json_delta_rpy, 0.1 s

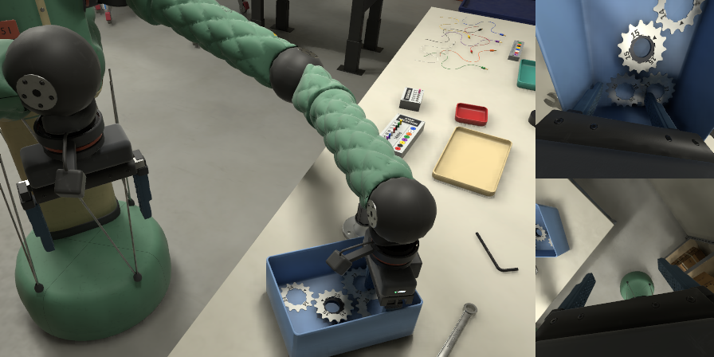R 887 -9 243, 0 0 -100, 0 -100 0, 110. L 1032 356 21, -2 1 -100, -92 39 2, 73. Camera 1383 -39 690, -67 37 -64, 48 88 1

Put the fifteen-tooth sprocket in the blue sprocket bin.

{"left": {"position": {"x": -0.3, "y": -0.2, "z": -1.9}}}
